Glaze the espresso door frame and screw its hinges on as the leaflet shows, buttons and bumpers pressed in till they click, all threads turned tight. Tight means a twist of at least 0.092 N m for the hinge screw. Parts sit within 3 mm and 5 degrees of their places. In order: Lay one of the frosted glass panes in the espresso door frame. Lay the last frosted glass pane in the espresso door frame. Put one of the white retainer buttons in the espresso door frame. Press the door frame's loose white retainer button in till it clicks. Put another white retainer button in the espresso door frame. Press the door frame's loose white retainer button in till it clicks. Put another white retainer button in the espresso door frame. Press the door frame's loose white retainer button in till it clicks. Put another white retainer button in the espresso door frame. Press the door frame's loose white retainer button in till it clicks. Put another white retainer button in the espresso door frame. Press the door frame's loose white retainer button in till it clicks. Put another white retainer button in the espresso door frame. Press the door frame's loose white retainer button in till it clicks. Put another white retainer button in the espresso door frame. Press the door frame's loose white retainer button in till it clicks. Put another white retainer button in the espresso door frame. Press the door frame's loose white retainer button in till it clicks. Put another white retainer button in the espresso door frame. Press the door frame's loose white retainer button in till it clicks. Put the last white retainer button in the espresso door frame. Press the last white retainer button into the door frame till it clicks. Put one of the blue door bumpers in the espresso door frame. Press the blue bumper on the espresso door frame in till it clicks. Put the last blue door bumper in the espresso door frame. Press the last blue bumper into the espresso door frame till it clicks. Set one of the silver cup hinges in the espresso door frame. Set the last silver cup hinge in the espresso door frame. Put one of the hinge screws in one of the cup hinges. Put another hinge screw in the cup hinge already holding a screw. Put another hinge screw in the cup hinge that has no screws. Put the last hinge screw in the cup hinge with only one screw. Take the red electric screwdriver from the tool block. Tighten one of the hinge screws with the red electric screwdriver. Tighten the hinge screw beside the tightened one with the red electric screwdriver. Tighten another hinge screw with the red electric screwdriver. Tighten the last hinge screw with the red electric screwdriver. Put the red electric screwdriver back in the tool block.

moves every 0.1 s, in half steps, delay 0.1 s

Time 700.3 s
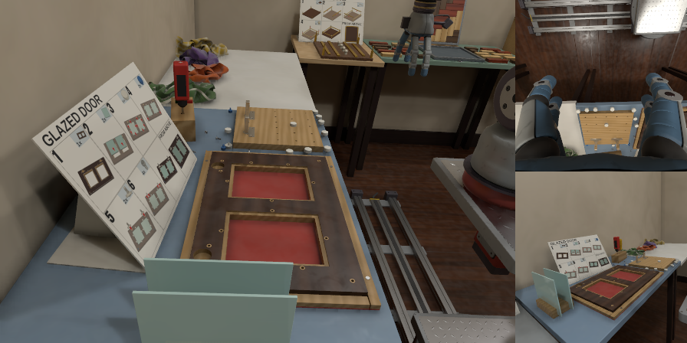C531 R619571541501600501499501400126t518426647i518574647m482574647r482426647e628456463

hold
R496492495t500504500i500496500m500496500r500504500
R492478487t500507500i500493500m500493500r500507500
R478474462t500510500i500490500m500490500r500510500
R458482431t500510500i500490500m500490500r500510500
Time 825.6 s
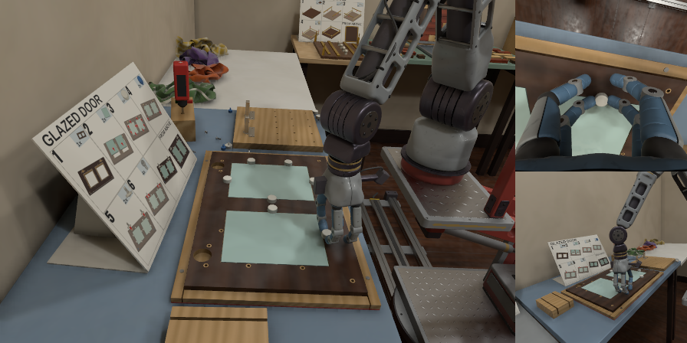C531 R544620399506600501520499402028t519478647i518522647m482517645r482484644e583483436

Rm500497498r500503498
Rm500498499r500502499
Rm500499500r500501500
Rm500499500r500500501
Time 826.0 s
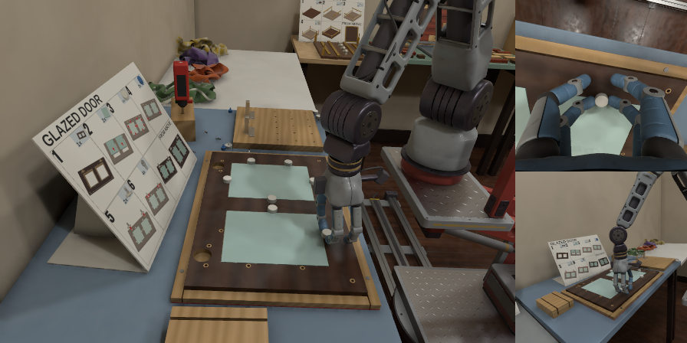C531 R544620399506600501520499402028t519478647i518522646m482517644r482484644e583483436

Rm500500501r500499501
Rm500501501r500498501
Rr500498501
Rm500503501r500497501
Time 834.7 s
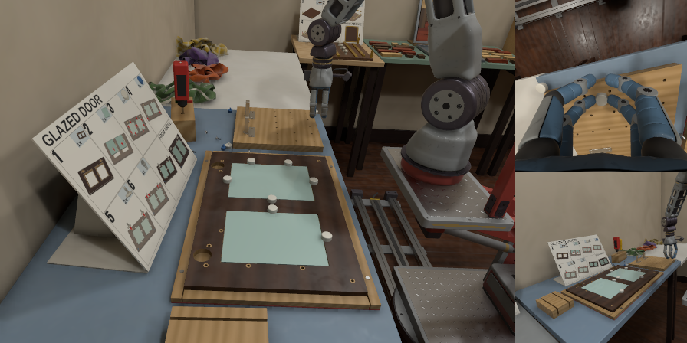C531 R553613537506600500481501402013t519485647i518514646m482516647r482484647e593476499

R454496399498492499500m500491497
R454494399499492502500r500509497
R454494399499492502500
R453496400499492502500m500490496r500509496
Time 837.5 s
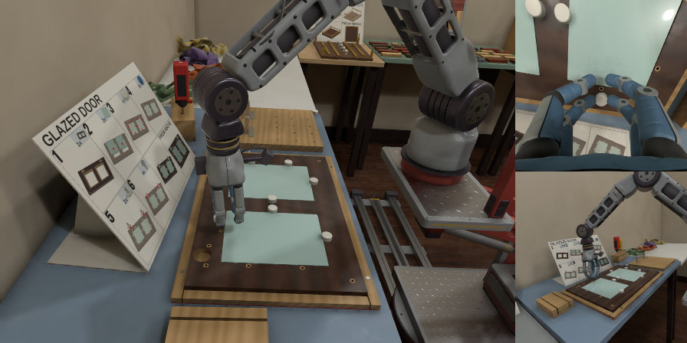C531 R489614401506600501520500402013t519485647i518514646m482516647r482484647e556500437

Rr500516494
hold
R502502501m500484494
R505508503
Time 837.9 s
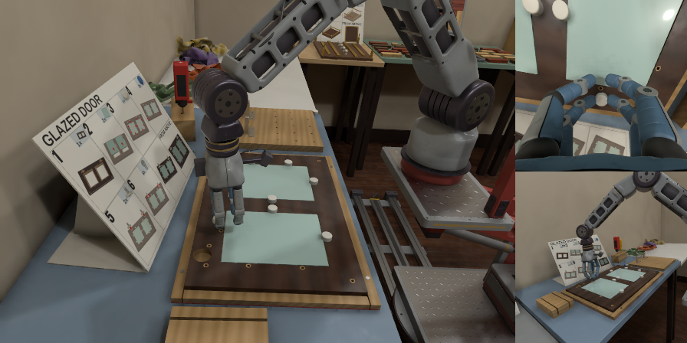C531 R489614401505600501521500402013t519485647i518514646m482516647r482485647e556500437

R508516506
R507518505r500516494
R503518502m500483493
R502514501
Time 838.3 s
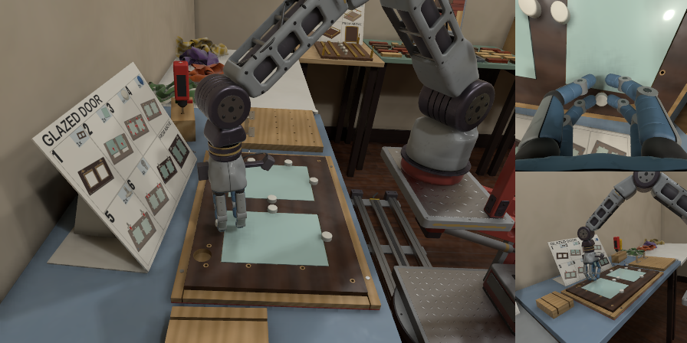C531 R490617402505600501521500402013t519485647i518514646m482516647r482485647e555501437

R500508500r500517494
R500506500
R500506500m500483493
R501506498m500482493r500517493
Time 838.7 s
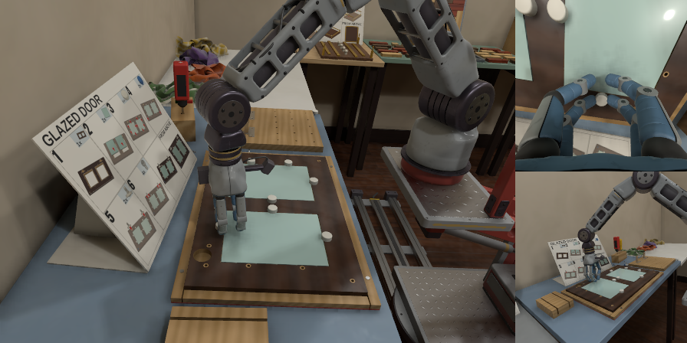C531 R490619402506600501521500402013t519485647i518514646m482516647r482485647e555501436

R498504499
Rm500482492
hold
hold
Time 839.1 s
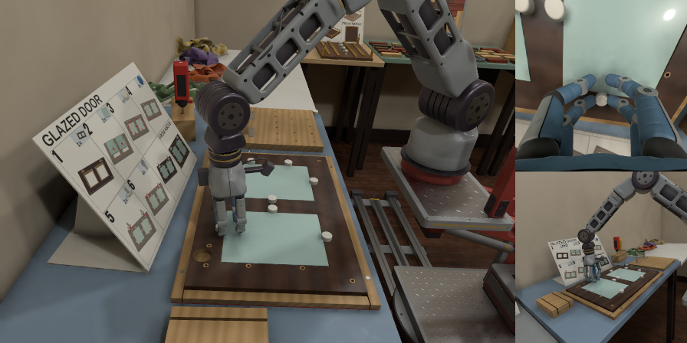C531 R490620402506600501521500402013t519485647i518514646m482516647r482485647e554502436

Rt500498500i500503501m500484493r500515493
Rt500494500i500506500m500488493r500511493
Rt500493500i500508500m500491494r500509494
Ri500506500m500492494r500508494
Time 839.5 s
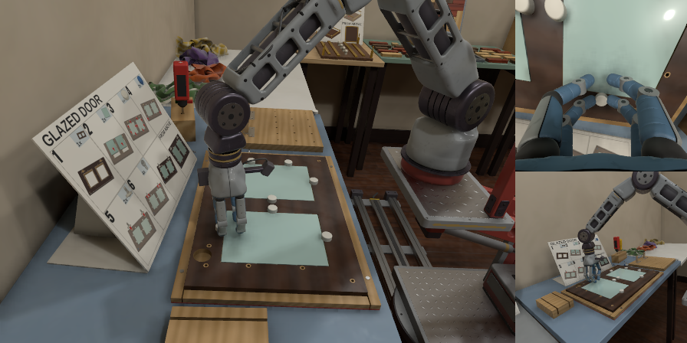C531 R490620402506600501521500402020t519482647i518517647m482516646r482484646e554502436

Rm500493495r500507496
Rm500494497r500505497
Rm500495498r500504498
Rm500496499
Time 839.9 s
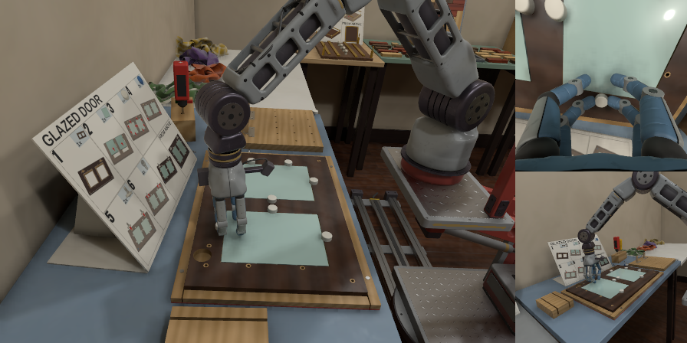C531 R490620402506600501521500402028t519478647i518522647m482516644r482484644e554502436

Rm500497499r500503499
Rm500498500r500502500
Rm500499500r500501500
Rm500499501r500500501
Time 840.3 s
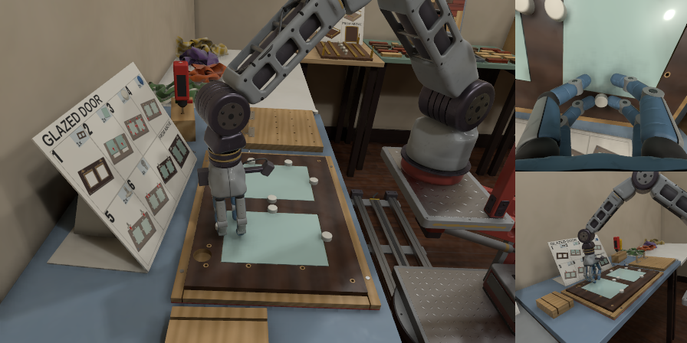C531 R490620402506600501521500402028t519478647i518522647m482517644r482483644e554502436

Rm500500501r500500501
Rm500501501r500499501
Rm500502501r500498501
Rm500503501r500497501
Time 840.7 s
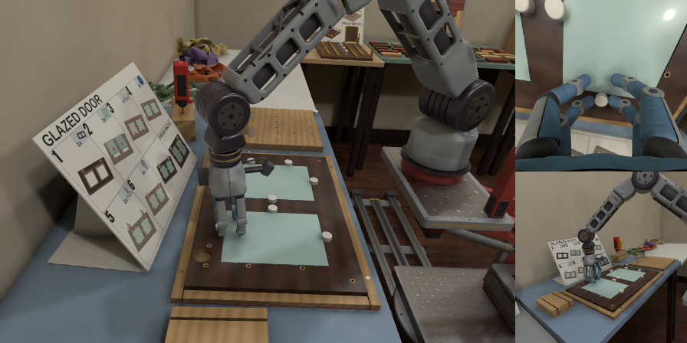C531 R490620402505600501521500402028t519478647i518522647m482518645r482482646e554502436

R500492500m500503501r500497501
R500484500m500503501
R500480503r500498500
R499484509r500499500
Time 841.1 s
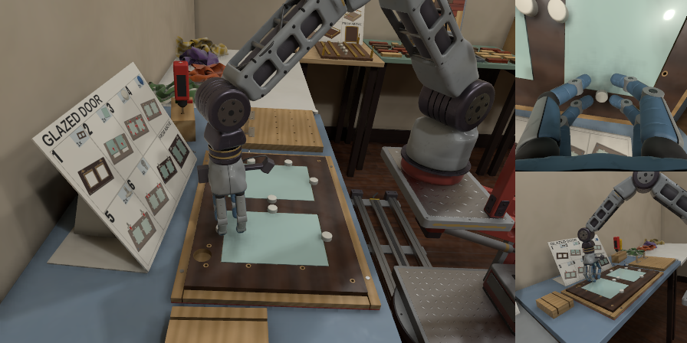C531 R490618402505600501521500402028t519478647i518522647m482521647r482479646e555501436

R498492520
R495500528
R495508524
R496512512
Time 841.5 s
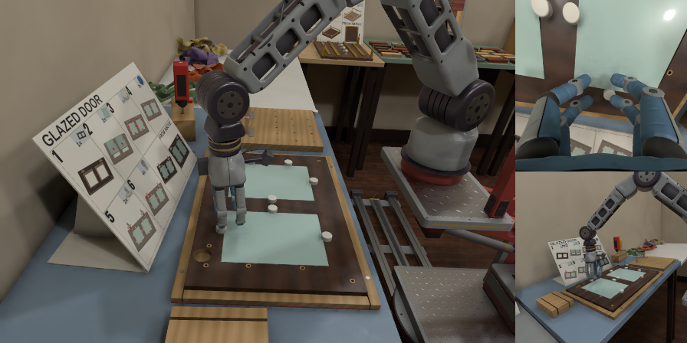C531 R489617406505600501521500402028t519478647i518522647m482522647r482478646e555500438

R500516503
R500516500
R500516500m500501500
hold
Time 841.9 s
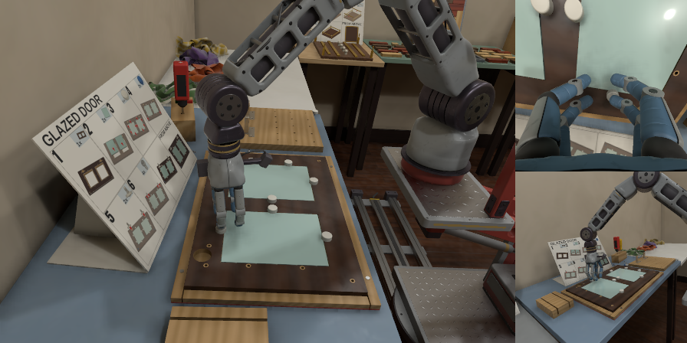C531 R489619407505600500521499402028t519478647i518522647m482521646r482478646e555500439

hold
Rm500502502
R500508503m500502503
R503494507
R507478515t500498500i500502500m500504503r500498500
